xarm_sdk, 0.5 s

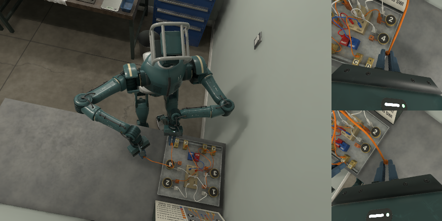R 500 -224 1046, 39 18 -90, 42 -91 0, 11. L 450 -34 982, 57 -14 -81, -23 -97 0, 11. Base. Camera 727 -292 2203, -37 20 -91, 23 96 12
right.set_servo_cartesian([500.3, -224.3, 1045.9, 179.7, -25.7, 25.2])
right.set_gripper_position(82)
left.set_servo_cartesian([449.8, -33.7, 981.8, 179.9, -36.0, -13.5])
left.set_gripper_position(84)
base.move(0.0, 0.0, 0.0)

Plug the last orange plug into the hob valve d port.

right.set_servo_cartesian([502.2, -203.0, 1017.3, 180.0, -33.5, 40.8])
right.set_gripper_position(0)
left.set_servo_cartesian([450.7, -8.4, 981.5, 179.9, -36.1, -11.3])
left.set_gripper_position(0)
base.move(-0.1, -0.2, 0.0)
